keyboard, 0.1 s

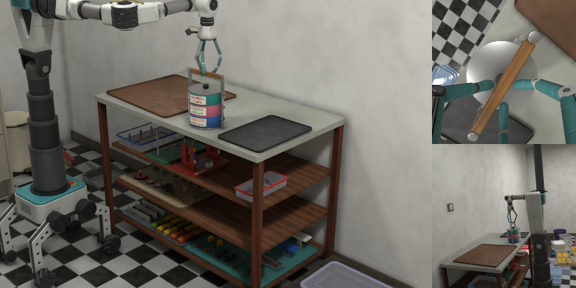R -43 758 2601, -2 100 -2, 64 3 77, 35, tips 0 -24 200, 21 12 199, -21 12 199. Base. Camera 995, 0 39 92, 100 0 0

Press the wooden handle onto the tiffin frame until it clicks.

> r5
